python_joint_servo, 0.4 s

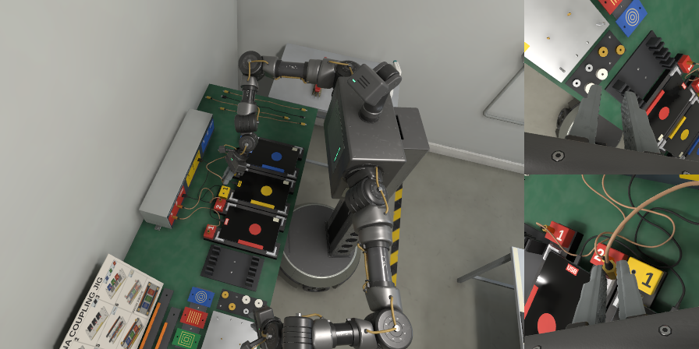R joints 85 18 -116 107 -27 -37 -38, 539 2 151, 47 46 -75, 40 -87 -29, 12. L joints 112 95 -105 98 -74 17 -65, 409 588 284, 35 -33 -88, 23 -88 42, 22. Torso joints 835. Base. Camera 440 757 1475, -4 -51 -86, -100 0 5
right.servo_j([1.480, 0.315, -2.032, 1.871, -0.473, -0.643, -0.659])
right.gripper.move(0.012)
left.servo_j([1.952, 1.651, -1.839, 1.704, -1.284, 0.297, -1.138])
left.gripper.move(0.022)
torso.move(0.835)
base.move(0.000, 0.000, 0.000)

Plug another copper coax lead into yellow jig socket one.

right.servo_j([1.360, 0.317, -2.178, 1.790, -0.043, -0.694, -1.329])
right.gripper.move(0.000)
left.servo_j([1.950, 1.652, -1.841, 1.706, -1.280, 0.297, -1.138])
torso.move(0.836)
